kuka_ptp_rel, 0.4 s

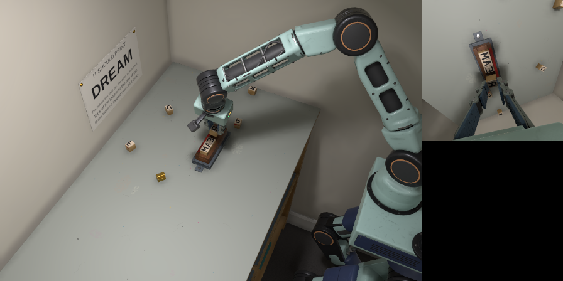R joints 16 37 37 95 -49 64 -48, 575 -6 920, 11 -35 -93, 99 0 12, 25. Torso joints 296. Base. Camera 204 816 1916, 27 -59 -76, -90 -43 1

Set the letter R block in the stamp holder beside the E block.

PTP_REL {A1 -0.20, A2 1.54, A3 -0.68, A4 -0.11, A5 -0.61, A6 -1.26, A7 0.37}
GRIP(0.1)
